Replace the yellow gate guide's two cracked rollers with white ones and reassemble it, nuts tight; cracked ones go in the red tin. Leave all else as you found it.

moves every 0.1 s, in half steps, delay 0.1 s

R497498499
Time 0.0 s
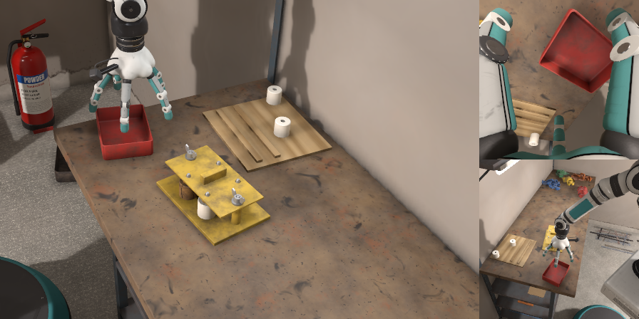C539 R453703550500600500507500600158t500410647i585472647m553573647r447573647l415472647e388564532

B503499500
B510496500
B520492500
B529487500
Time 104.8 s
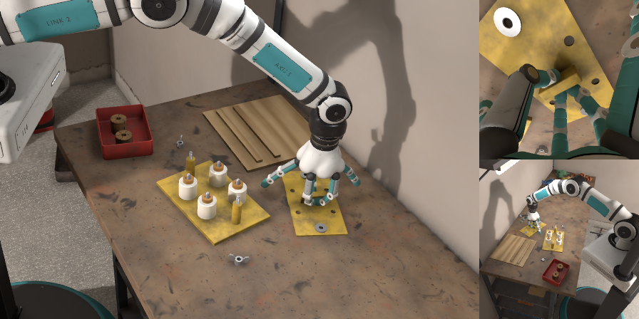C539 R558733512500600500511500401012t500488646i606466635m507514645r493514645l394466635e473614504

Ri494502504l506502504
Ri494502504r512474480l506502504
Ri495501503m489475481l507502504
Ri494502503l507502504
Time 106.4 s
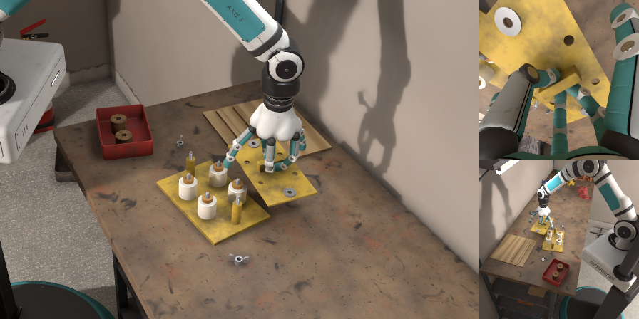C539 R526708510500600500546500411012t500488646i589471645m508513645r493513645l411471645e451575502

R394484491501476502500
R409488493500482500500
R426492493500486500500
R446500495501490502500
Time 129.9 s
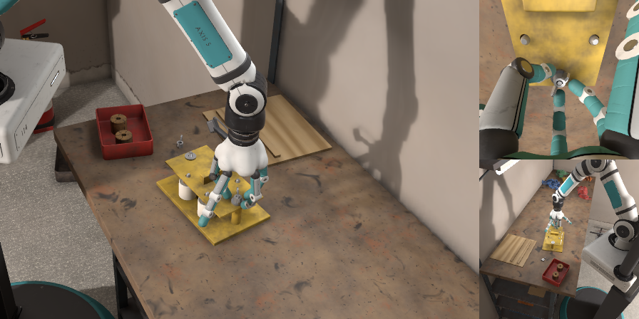C539 R515716490500600500596500472027t500480647i609465633m512517647r486519647l387464629e450574493

Rt500505500m497496500r503495500
Rt500505500m497495500r504495500
Rt500505500m497495500r504495500
Rt500502499m498497499r501499499
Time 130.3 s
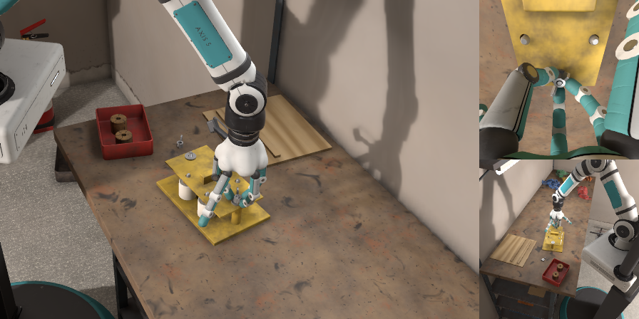C539 R515716490500600500596500472016t500486647i609465633m509513647r490514648l387464629e450574493

Rt500513492i502499498m492490493r507490493l503501502
Rt500525482i500499500m486481484r513481485l506502505
Rt500532473i497501503m482475476r517475478l506502505
Rt500531474i495502504l506502505
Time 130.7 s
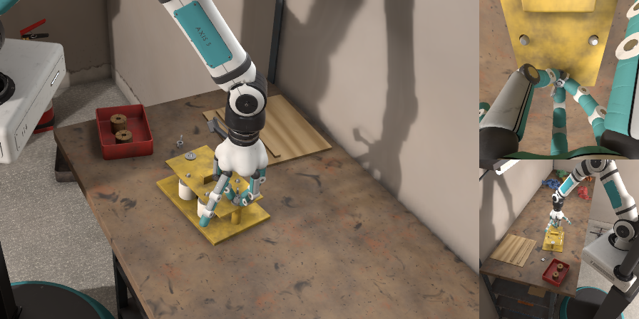C539 R515716491500600500596500472011t500488646i608465634m508512647r492512646l391465632e450574493

Rt500530475i494502505l506502505
Ri495502504l506502504
R499498496500500500500i495501503m483474476l506502504
Ri497501502l507502504
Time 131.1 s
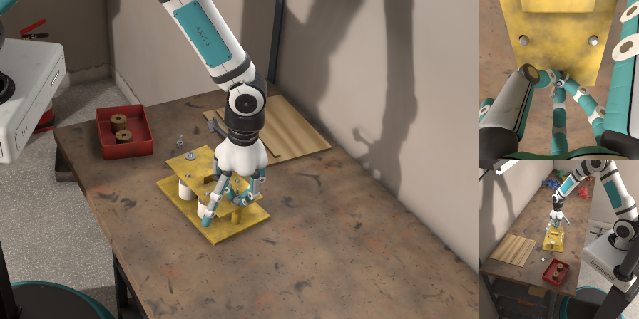C539 R515716491500600500596500471011t500489645i601467639m508512647r492512646l399467638e450574493

Rl507502504
R499498496500518500500t500529476i496501502l506502504
R499498496500552500500
R499498496503574501500r516475479l505501503
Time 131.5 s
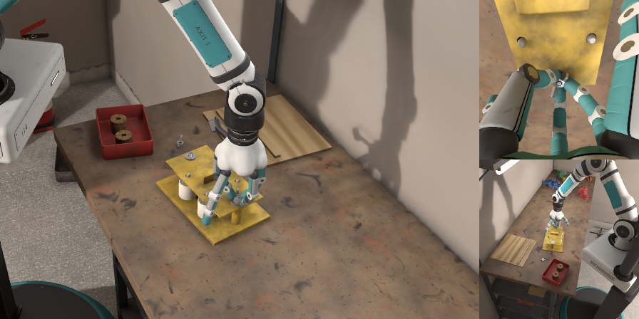C539 R515716491501600499592499462011t500489645i597468641m509511647r493513646l405469642e450574493

R499498496503578501500i496501502m480476476r513474479l505501503
R499498498500572500500t500525481i495502503m480481480r507476484l505502502
R499498498500564500500t501524483m478483481r503476486
R499498498500556500500t501527479m475482478r501475485
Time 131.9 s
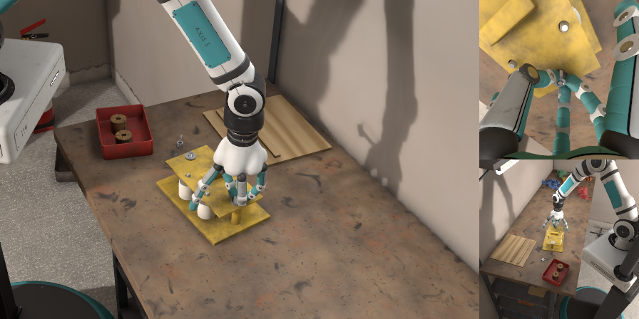C539 R514716490500600500559500419012t500489645i592470644m514507646r500514644l411471645e450574493

R499498498500550500500t501529476m472481475r502472482
R499496498500544500500t502529476m471482475r502471482l499499500
R499496496500542500500t502529476m471484476r501470482
R494498496500534500500t502528477m476490483
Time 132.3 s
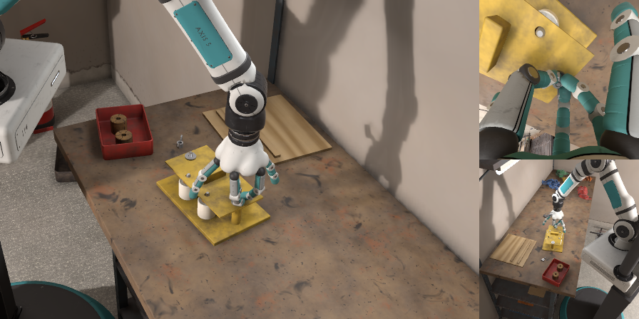C539 R515716491500600500528500404008t500489645i591471645m511502643r499514644l411471645e450574493

R494498496500522500500t502528477r501469481
R494498496500516500500t503529477m475491483
R494498496501514502500t503529476r500468480
R494498496499514503500t503529476m474492483r499467480
